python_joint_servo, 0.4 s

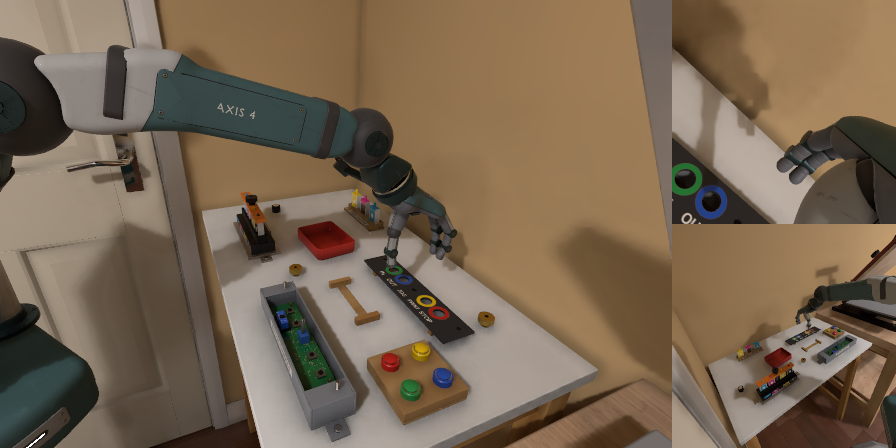R joints -54 38 69 37 0, 455 578 948, 0 0 -100, 58 81 0, 75, tips 15 2 124, 24 92 125, 6 92 125. Torso joints 492. Base. Camera 619 44 1263, -46 78 -43, 86 51 0
arm.servo_j([-0.949, 0.656, 1.202, 0.643, 0.000])
arm.gripper.move(0.075)
arm.move_thumb(0.015, 0.002, 0.124)
arm.move_index(0.024, 0.092, 0.125)
arm.move_middle(0.006, 0.092, 0.125)
torso.move(0.492)
base.move(0.000, 0.000, 0.000)

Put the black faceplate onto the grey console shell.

arm.servo_j([-0.948, 0.683, 1.251, 0.565, -0.001])
